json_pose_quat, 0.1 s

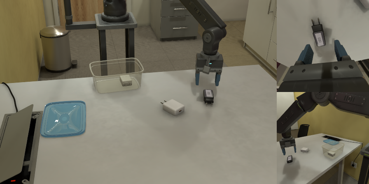R 509 299 78, 0 0 -100, -25 -97 0, 64. Camera 1662 -154 721, -86 14 -50, 16 99 0
{"arm": {"position": [0.509, 0.299, 0.078], "rotation": [0.002, 0.992, -0.126, -0.001], "gripper": 0.064}}

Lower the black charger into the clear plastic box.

{"arm": {"position": [0.515, 0.308, 0.071], "rotation": [-0.001, 0.991, -0.131, 0.001]}}
